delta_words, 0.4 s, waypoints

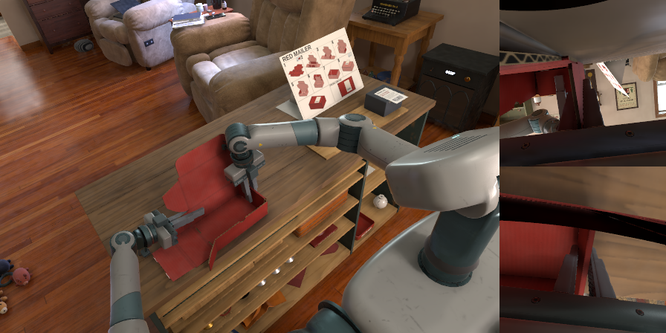R -78 825 774, 5 100 5, 76 -7 65, 16. L -252 819 718, 74 21 64, -65 0 76, 3. Base. Camera 863, -7 66 74, 99 10 0

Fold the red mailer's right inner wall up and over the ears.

R right 3 away 3 tipaway 2 tipright 2 close 9 L right 0 tipaway 1 open 2 B500500500
